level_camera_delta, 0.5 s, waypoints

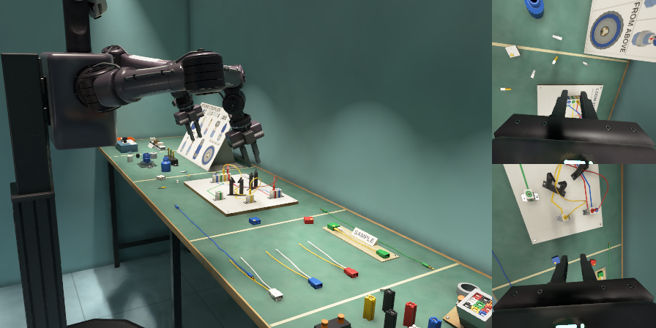R 29 340 1341, 30 94 17, 87 -34 36, 24. L -202 341 1745, 28 95 15, 81 -31 49, 24. Base. Camera 526, 0 25 97, 100 -2 0

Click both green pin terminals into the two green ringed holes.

R481492480481496484500 L476491500524495502500 B500500500
